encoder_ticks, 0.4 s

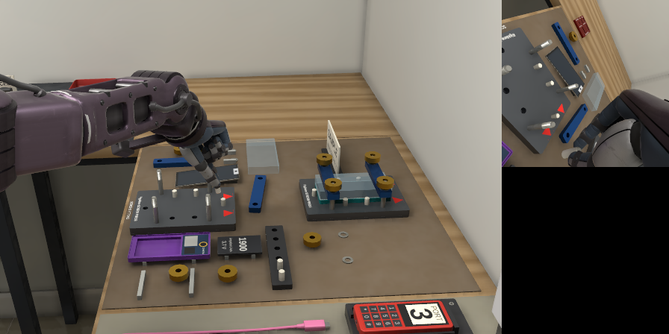R joints 103 79 -115 121 82 -36 -28, 454 -252 106, 34 -16 -93, 43 90 0, 0, tips 12 30 104, 14 46 106, 6 38 53, -8 34 48, -18 35 43. Torso joints 615. Base. Camera 190 -968 537, 36 80 -48, 91 -42 -2
3217,2952,744,3424,2977,1634,1727,0,12,30,104,14,46,106,6,38,53,-8,34,48,-18,35,43,615,0,0,2048

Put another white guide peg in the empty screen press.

3212,2869,671,3396,3128,1669,1623,0,16,41,101,16,35,102,6,38,53,-9,35,47,-18,34,43,615,0,0,2048
